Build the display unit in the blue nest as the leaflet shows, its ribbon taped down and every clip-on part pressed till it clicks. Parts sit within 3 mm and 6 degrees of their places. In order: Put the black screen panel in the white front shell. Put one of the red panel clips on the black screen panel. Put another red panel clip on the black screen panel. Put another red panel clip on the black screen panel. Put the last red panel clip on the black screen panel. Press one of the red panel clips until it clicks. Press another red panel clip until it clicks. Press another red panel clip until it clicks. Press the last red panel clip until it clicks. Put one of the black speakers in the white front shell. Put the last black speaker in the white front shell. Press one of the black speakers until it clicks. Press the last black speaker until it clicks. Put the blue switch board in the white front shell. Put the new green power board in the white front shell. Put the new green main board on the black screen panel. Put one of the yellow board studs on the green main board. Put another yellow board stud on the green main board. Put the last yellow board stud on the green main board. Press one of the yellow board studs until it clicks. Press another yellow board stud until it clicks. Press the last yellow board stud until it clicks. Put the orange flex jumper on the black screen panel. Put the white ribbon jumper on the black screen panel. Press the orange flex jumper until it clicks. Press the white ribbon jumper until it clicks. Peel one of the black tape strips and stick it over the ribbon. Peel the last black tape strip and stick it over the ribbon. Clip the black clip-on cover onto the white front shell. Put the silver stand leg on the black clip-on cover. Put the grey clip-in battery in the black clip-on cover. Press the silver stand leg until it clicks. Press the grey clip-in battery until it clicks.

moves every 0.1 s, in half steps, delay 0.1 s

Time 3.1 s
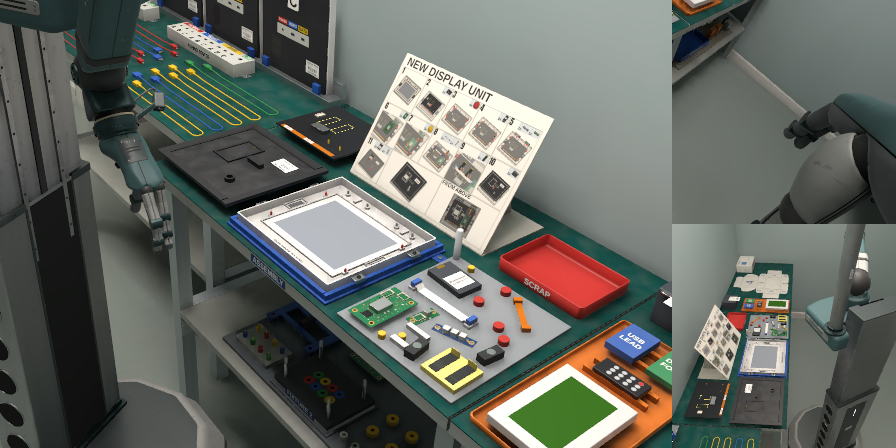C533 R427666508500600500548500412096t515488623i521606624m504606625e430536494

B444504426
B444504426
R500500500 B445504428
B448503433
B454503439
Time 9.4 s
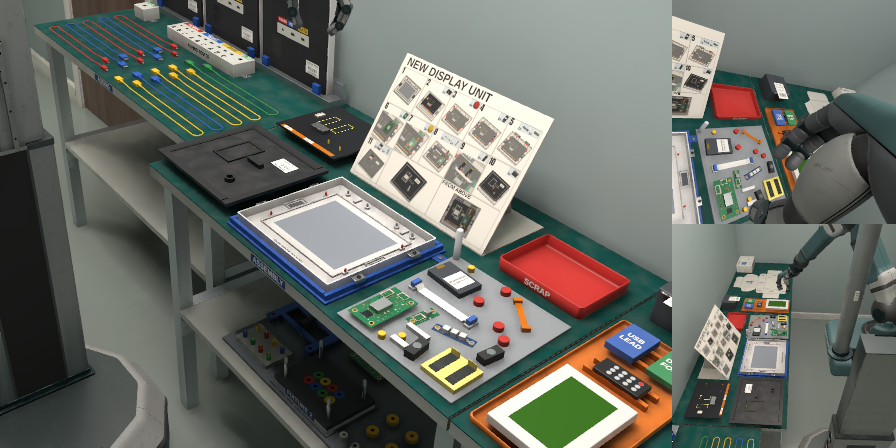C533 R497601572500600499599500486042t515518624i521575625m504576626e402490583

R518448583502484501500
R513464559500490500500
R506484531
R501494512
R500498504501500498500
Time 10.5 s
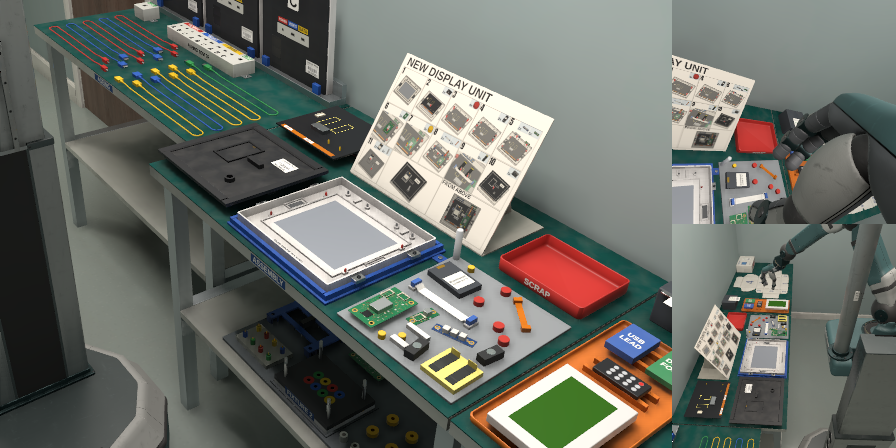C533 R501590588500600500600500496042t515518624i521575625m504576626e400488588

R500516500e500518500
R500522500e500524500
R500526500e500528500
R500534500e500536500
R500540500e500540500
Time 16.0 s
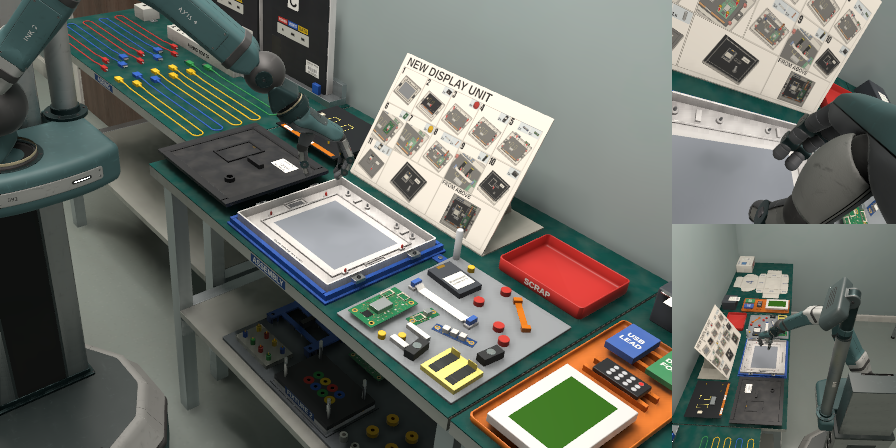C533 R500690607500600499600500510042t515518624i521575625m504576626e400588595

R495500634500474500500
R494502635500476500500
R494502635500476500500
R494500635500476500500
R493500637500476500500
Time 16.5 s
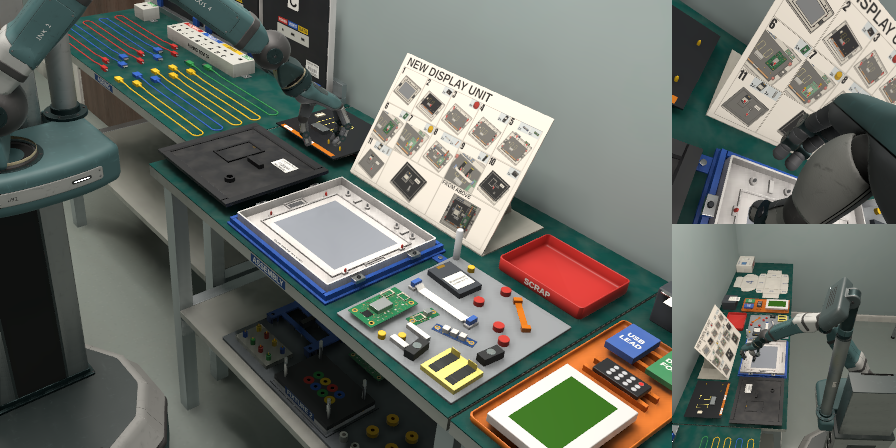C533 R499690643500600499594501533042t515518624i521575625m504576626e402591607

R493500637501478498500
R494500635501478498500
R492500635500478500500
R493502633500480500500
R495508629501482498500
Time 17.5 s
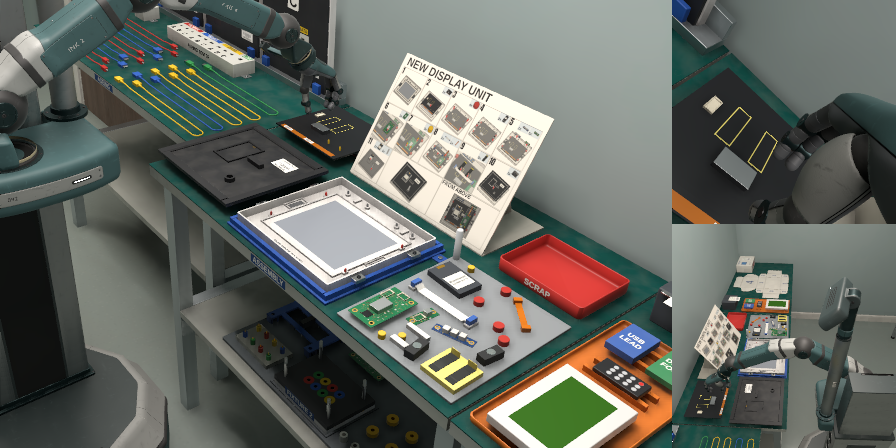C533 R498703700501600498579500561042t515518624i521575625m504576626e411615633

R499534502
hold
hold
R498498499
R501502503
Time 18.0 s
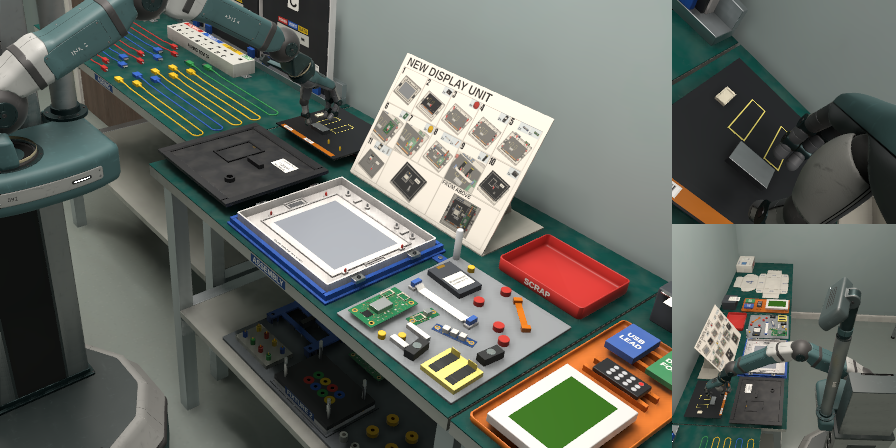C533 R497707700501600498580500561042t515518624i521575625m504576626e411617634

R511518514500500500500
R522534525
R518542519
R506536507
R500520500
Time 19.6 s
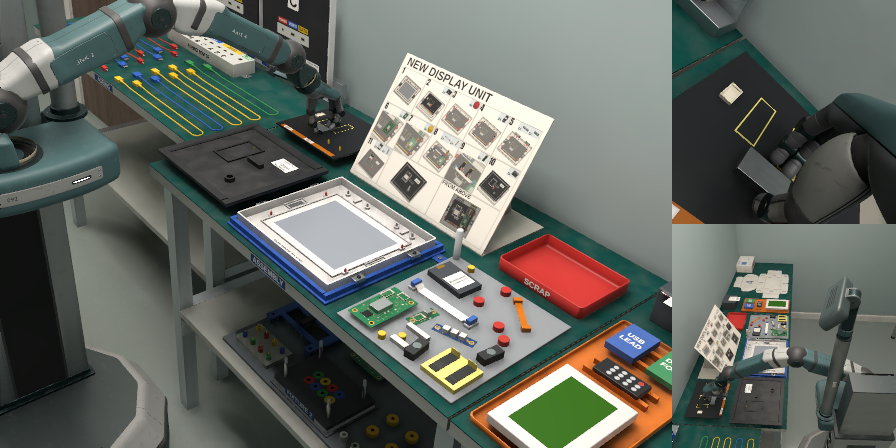C533 R501715704502600499580499561027t515525624i521569626m504564626e415626637

R497508497t500499500i500493499m500500499
Ri500492499
Ri500493500
Rt500505499i500497499m500498499
Rt501516496i500493497m500495498
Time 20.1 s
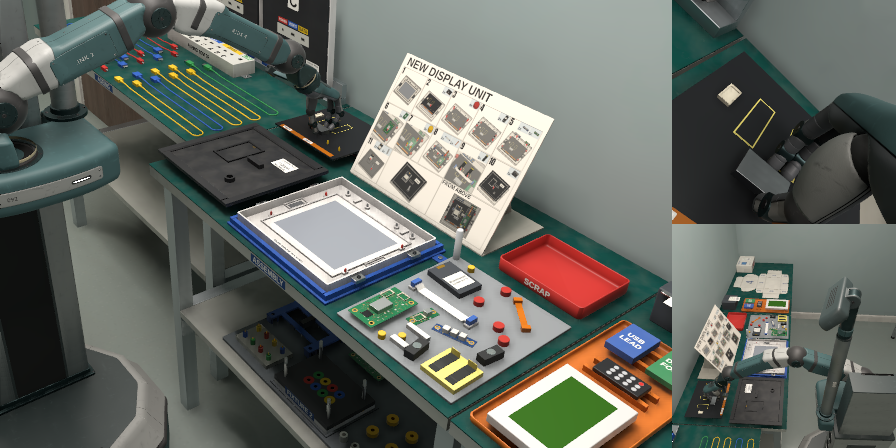C533 R501715704502600499580499561022t515524624i521560626m504563625e415626637

Rt502526493i499489495m500492498
Rt503527492i499486495m500493498
R501498498i499486494m500492497
R499482497i499485494
R489468491
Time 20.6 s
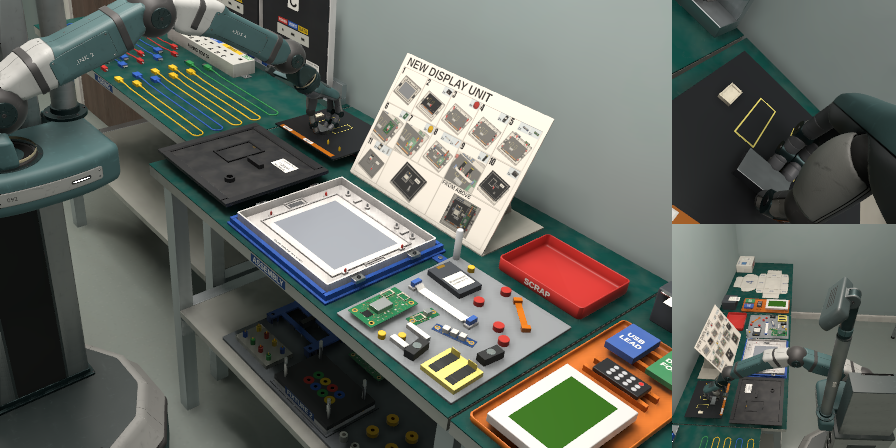C533 R501715704501600499579500561018t515527624i521560625m504561625e414625637

R472464479
R452472461
R432482445
R420490438501498498500
R416494434
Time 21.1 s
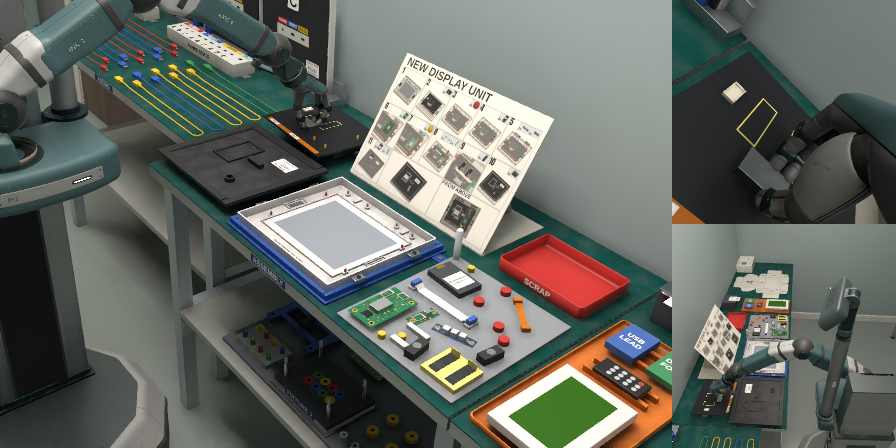C533 R489709695502600499579499561018t516528624i520561625m503561625e406606630

R417498432500500500500
R415498431500500500500t501524492m501491496
R415498431
R414498433500500500500
R418498434500500500500
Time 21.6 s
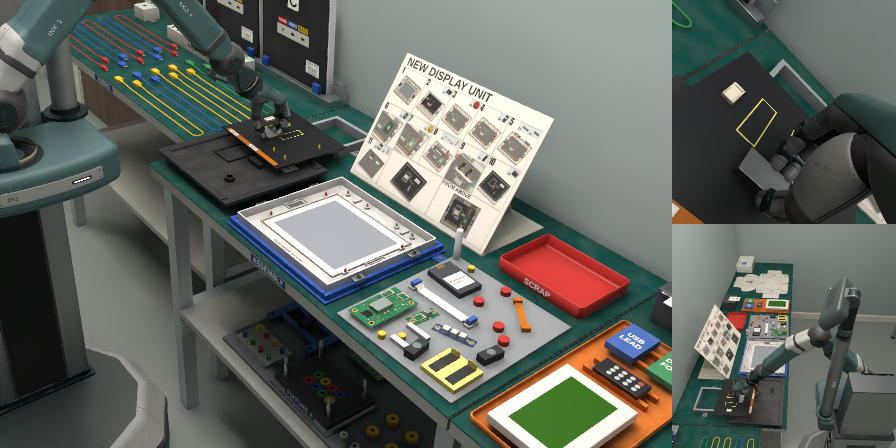C533 R465709676503600499579498561018t515528624i520561625m504561625e393590621

R422498439
R433498448500500500500
R448498459
R468500473
R488500488
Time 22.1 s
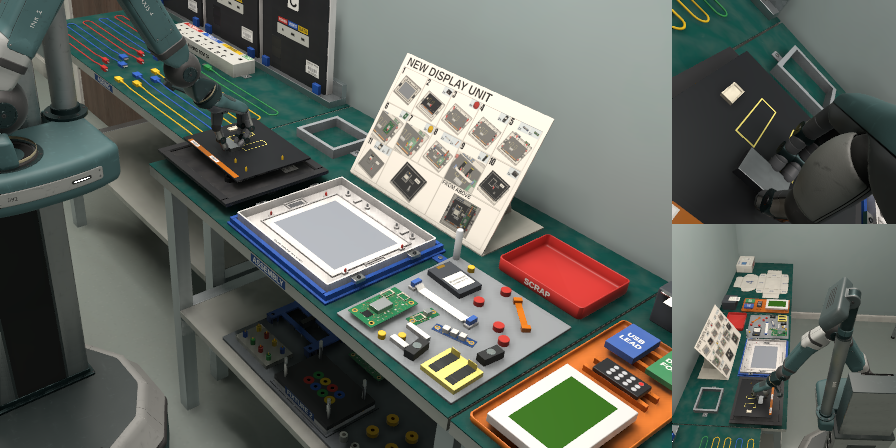C533 R447709662504600499579497561018t515528624i520561625m504561625e385583614

hold
R500498500
hold
B503500500
R500498500501500498500 B510500500
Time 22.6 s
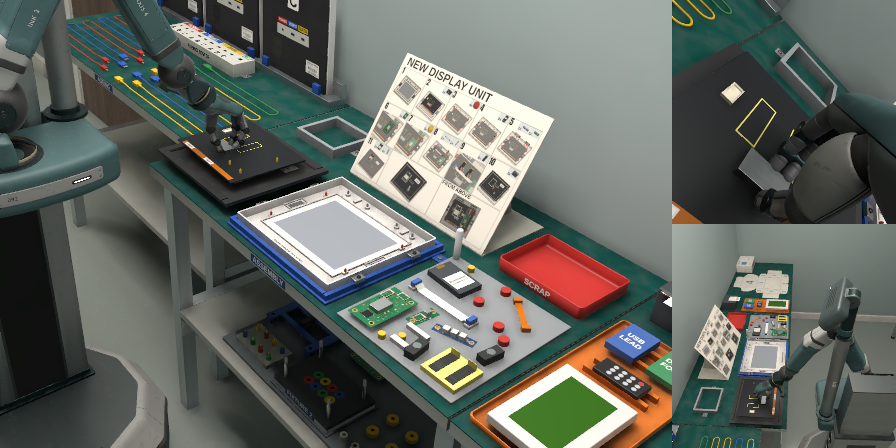C533 R446709662504600499579497561018t515528624i520561625m504561625e385583614

B521500499
B532500498
B542500497
B551500497
B558500497
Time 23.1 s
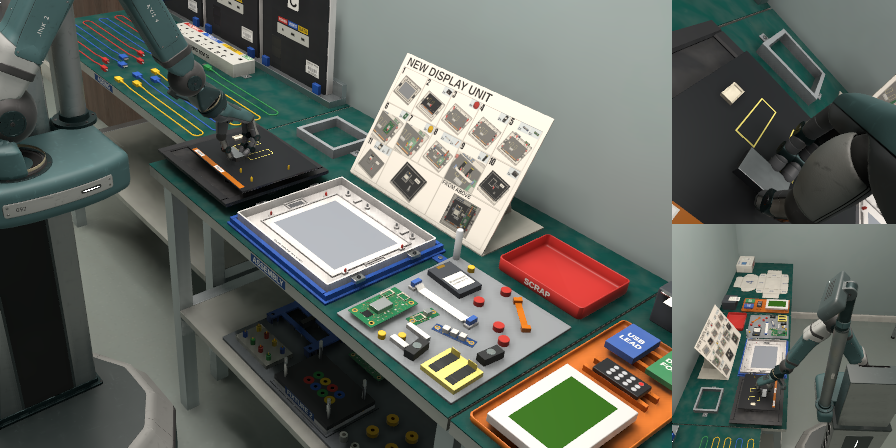C533 R457709649504600499580497560018t515528624i520561625m504561625e397583599

B562500496
B564500496
B565500496
B565500496
B562500496
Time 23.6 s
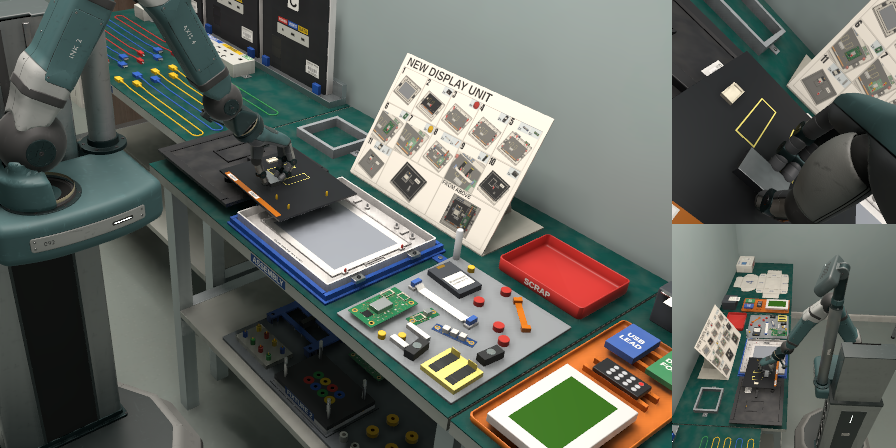C533 R479709620504600499580497559018t515528624i520561625m504561625e419583571

B556500497
B549500497
B541500498
B531500498
B520500499
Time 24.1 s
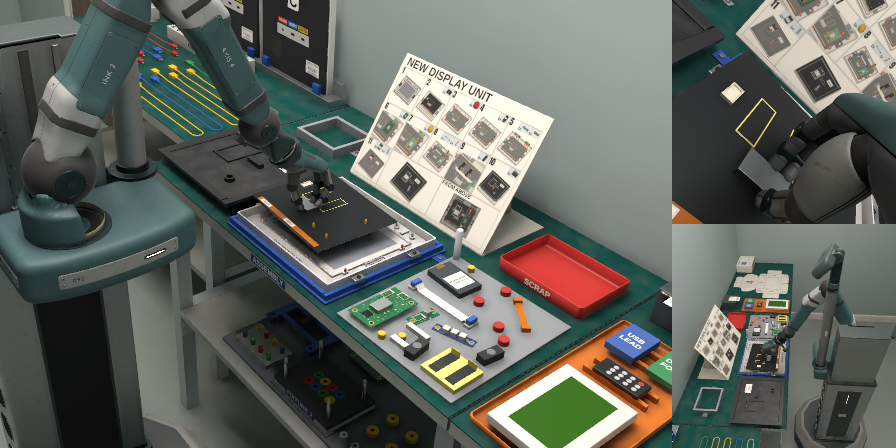C533 R497709597504600499581497558018t515528624i520561625m504561625e434583550

B509500499
hold
hold
hold
hold
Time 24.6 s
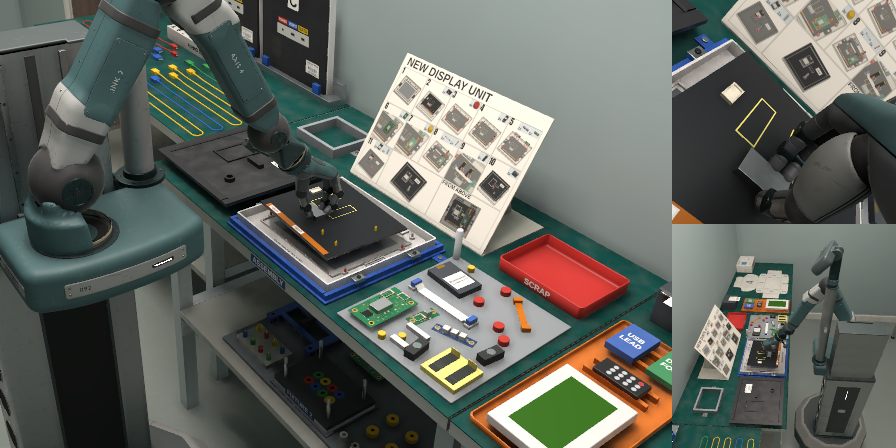C533 R499709594504600499581497558018t515528624i520561625m504561625e436583548

Rm500490495
hold
hold
R503510497498498499500
R506522496496496498500
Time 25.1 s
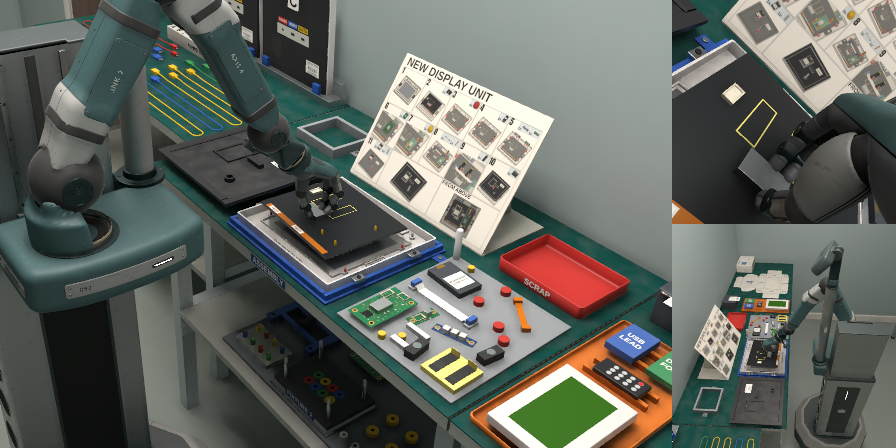C533 R499709594504600499581497558018t515528624i520561625m503561625e436583549

R506526496495494496500
R504524495495494496500
R502518496
R501516498
R501516498
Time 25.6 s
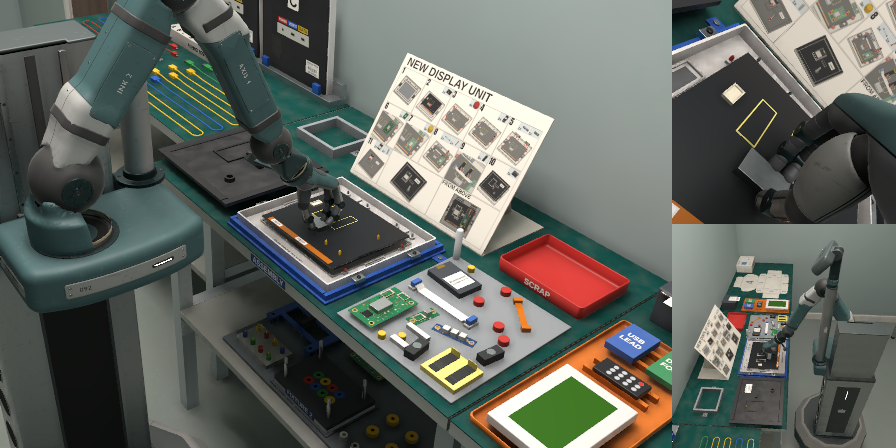C533 R500716593506600496579498562018t515528624i520561625m503561625e441587552

R500516500
R500508500
hold
hold
R500502500500500500500t500512497i501492498m501495498
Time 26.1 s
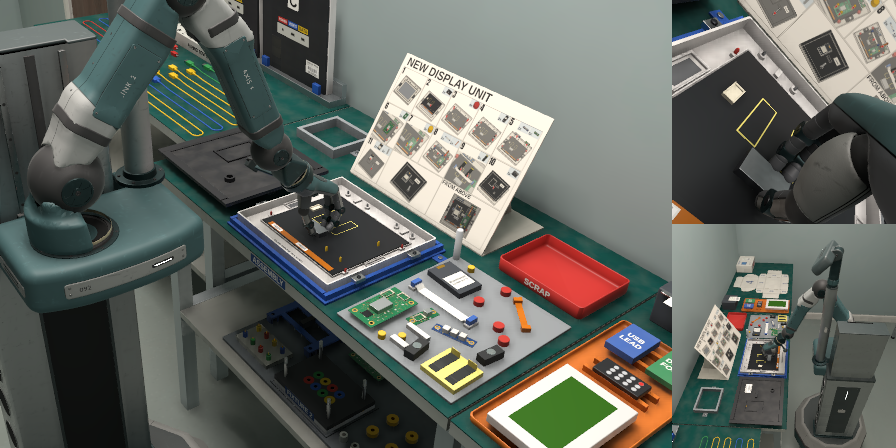C533 R500718593506600496579498562018t514528624i520561625m503561625e443588553

Rt500499500i500499500m500499500
Rt500498500i500502500m500502500
R498500499t500496500i499504500m500504500
Rt500493500i500511500m500511500
R498496499t501493500i500511500
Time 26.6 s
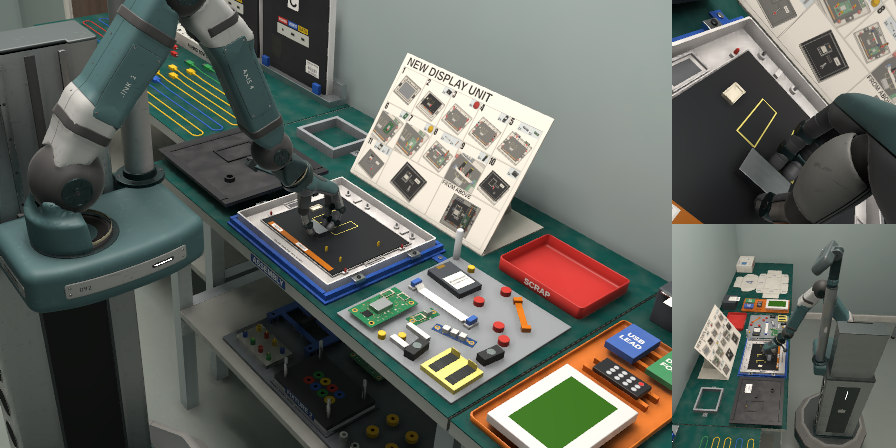C533 R500718593506600496579498562027t514523624i520566626m503566625e442588553

R500482500t501493500i501507500m501507500
R500470500t501499500m501502500
R499478497t500502500
Rt500503500
R500500500
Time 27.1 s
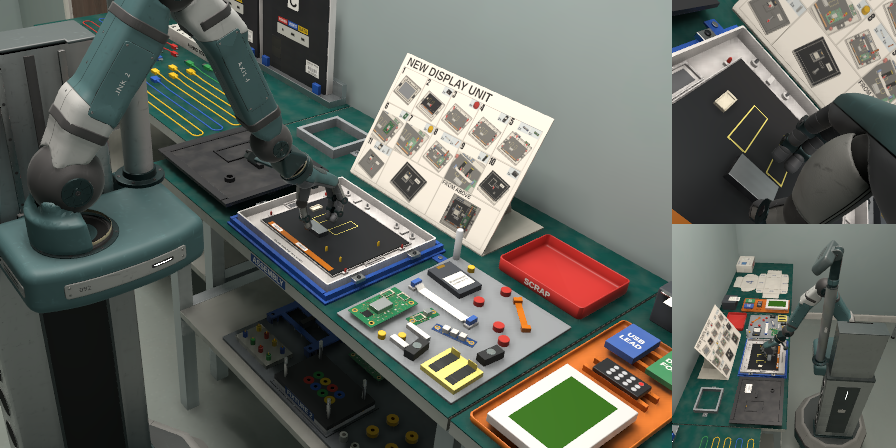C533 R500714593506600496579498562037t515520624i521573626m504572625e439585551

hold
hold
Rt500497501i500505501m500496498
Rt499487502i498516502m500483487
Rt500476501i496526500m501475471
Rt500472498i495527497m502476456
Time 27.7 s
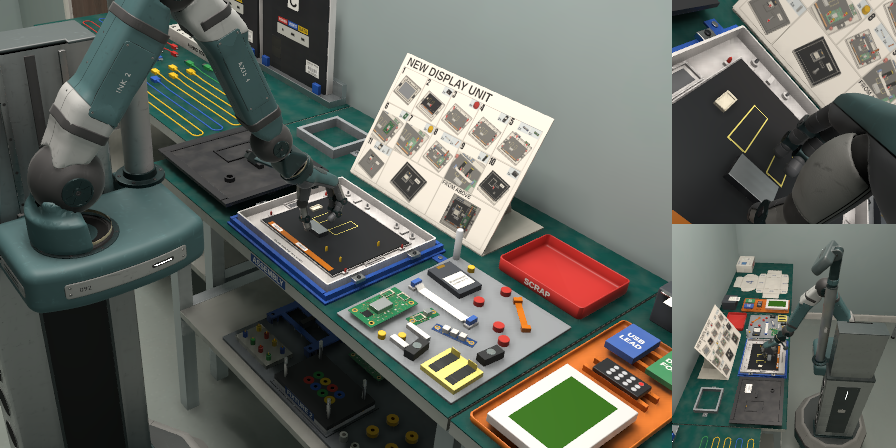C533 R500714593506600496579498562048t515509626i519588628m504556612e439585551

Rt500479497m502487466
Rm501496482
Rt500495499m500499494
Rm500500495
R504498495500502500500t500510501i499495501
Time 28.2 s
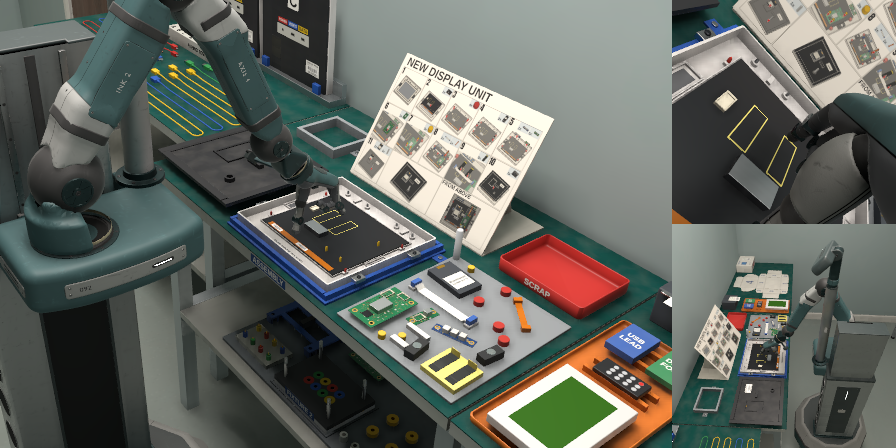C533 R500714593506600496579498562071t515488623i516605624m506543577e439585551

R523492475500510500500t500513501i499489501
R548486451502518501500t501514501i500488501
R572488426502526501500i500487500
R588494407501532503500t500504499i500488500
R597498395501534503500t500503498i500487500
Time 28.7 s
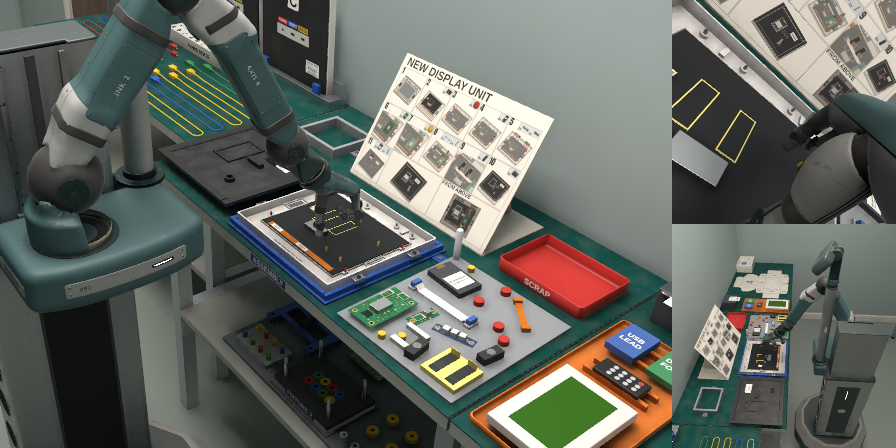C533 R515712578504600496589498546047t516504625i515587625m506543574e444586544

R599500392502532501500t499509499i500487500
R599500392502532501500t500511500i500488500
R600500390502530501500t500511500i500493500
R601500388502528501500t500511500i500495500
R598500389502528501500t500510500i500496500
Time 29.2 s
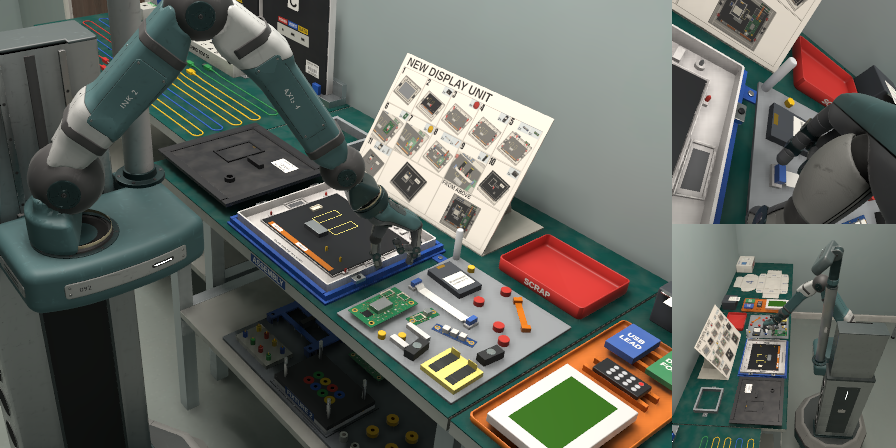C533 R541712551501600498598500518026t515516624i515573625m506543574e456593534

R598500389503526499500t501500500
R598500389501524498500t501507499i501488498m500501498
R596500393502522501500t500502500i500498500m500501500
R590502399502520501500t500512498i501490498m500500499
R570506419501516498500t499501500i499505501m500500502
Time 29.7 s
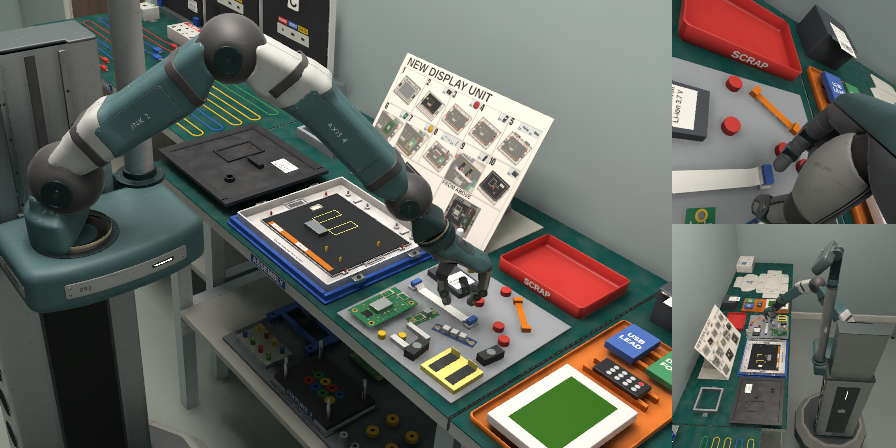C533 R565712525499600500600501497016t516524624i516565625m506544573e466602525

R550510443501510498500m500500501
R526508469i499507501
hold
hold
R499500497501500498500
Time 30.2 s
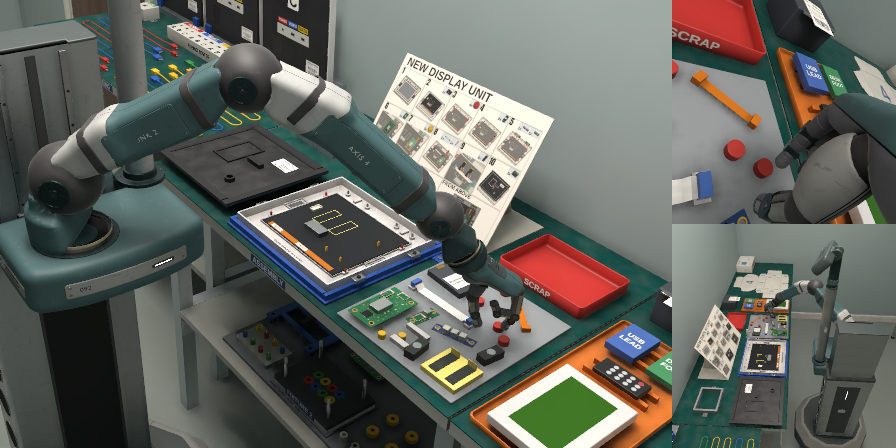C533 R573713515500600501600501491017t515524624i515570625m506544574e472611520

R501500498
R504502500
R525518502
R543534501500498500500
R533540499
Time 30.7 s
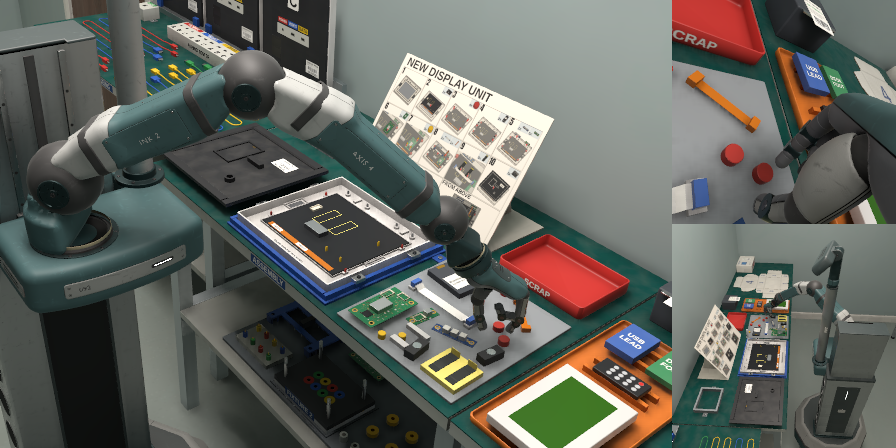C533 R577716515500600501600500491017t515524624i515570625m506544574e474613520

R511532500
R500518500
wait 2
R497502501
hold
R500500500
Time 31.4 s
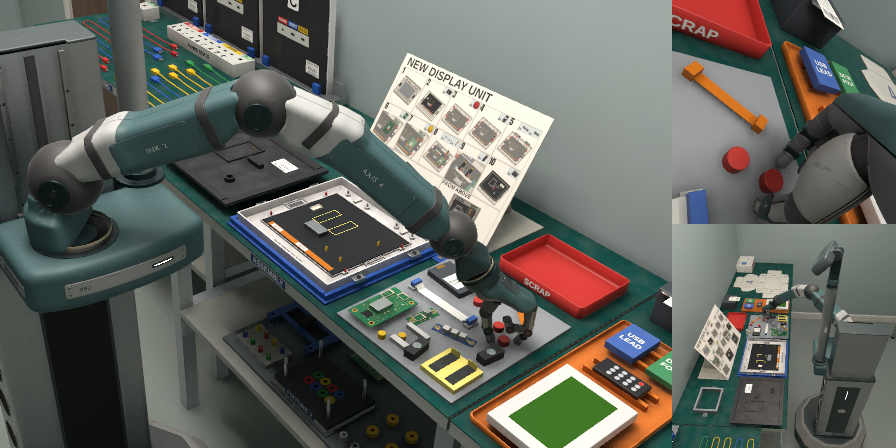C533 R580721515500600500600500492017t515524624i515569625m506544574e477620519

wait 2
Rt500504500i500496500
hold
Rt500504500i500495500
Rt500504500i500495500
Ri500495500
Rt500503500i500494500
Rt500503501i501494500
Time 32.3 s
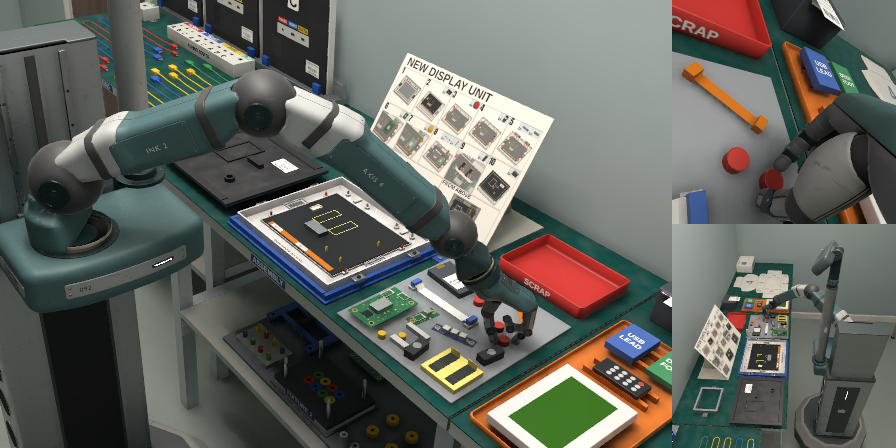C533 R580721515500600500600500492009t515530624i515565626m506544574e477620519

Rt500503500i501493499
Rt500501500i501495499
Rt501503498i501494498m500500498
R497494501m500500497
R497478501t501506499i501494499m500500497
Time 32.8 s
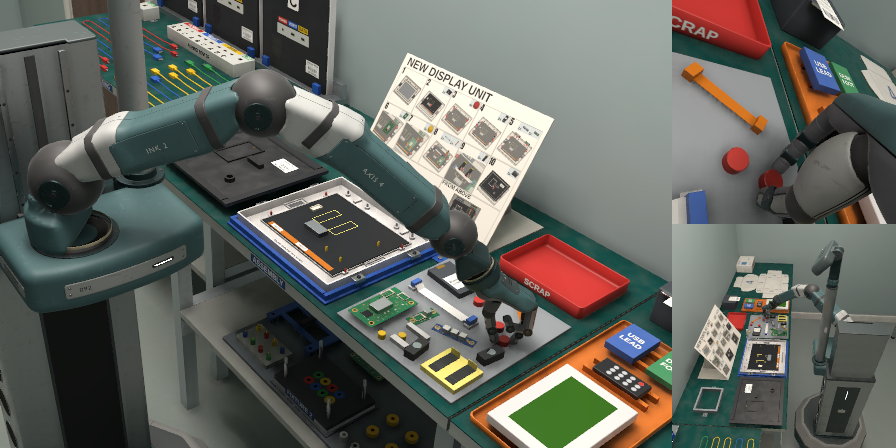C533 R580721515500600500600500492007t515530625i515562626m506544574e477620519

R494464508500498500500t500506499m500500497
R485460526500494500500
R470468552499490502500
R453480578500488500500m500500498
R442490597500484500500
